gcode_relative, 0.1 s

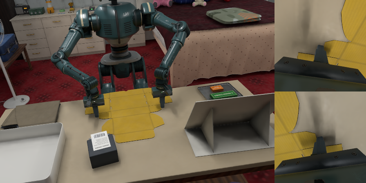R 521 -191 812, -1 -1 -100, 2 -100 1, 0. L 519 195 812, 1 1 -100, 1 -100 -1, 0. Base. Camera 1644 -45 1593, -86 8 -51, 13 99 -8

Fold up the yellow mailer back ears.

T1 G91 G1 X0.1 Y1.8 Z1.0 A0.0 B0.0 C0.0 S0.2
T2 G91 G1 X-0.2 Y-2.2 Z1.0 A0.0 B0.0 C0.0 S0.2
